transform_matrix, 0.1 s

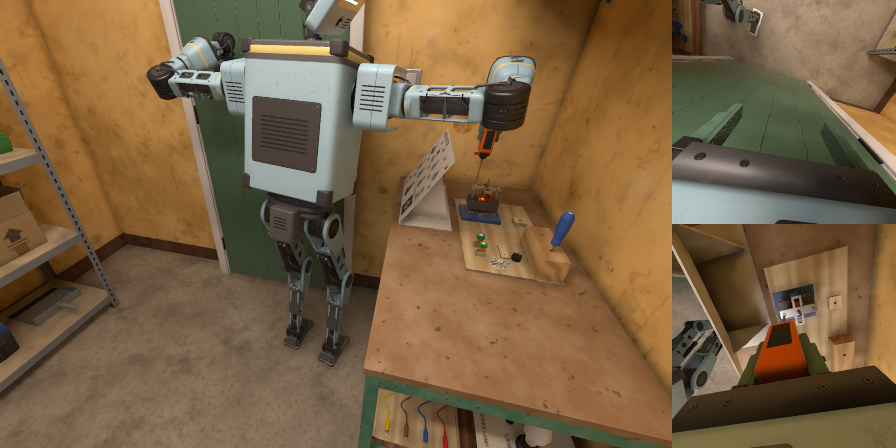R 254 -560 313, 2 0 -100, 21 -98 0, 42. L 191 515 368, 1 0 -100, -26 96 0, 110. Base. Camera -931 -560 602, 77 37 -52, 45 -90 1
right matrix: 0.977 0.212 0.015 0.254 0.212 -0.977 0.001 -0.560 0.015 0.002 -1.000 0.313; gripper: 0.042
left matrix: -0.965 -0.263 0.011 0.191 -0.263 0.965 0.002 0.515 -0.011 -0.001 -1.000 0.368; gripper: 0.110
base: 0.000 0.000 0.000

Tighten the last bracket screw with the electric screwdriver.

right matrix: 0.977 0.213 0.015 0.253 0.213 -0.977 0.002 -0.560 0.016 0.001 -1.000 0.313; gripper: 0.032
